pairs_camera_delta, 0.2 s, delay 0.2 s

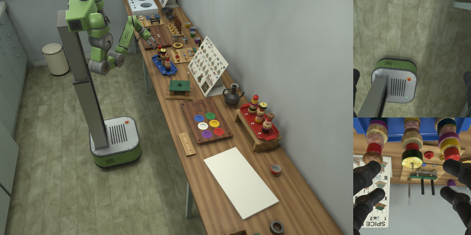R -179 -582 2066, 52 41 75, -42 -64 64, 69, tips 18 -42 147, 18 43 147, -18 43 147, -18 -43 146. L -713 -900 2491, 0 70 71, 93 -26 26, 126, tips 18 74 147, 18 -74 147, -18 -74 147, -18 74 147. Base. Camera 2141, 0 -70 -71

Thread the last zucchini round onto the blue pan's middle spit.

done
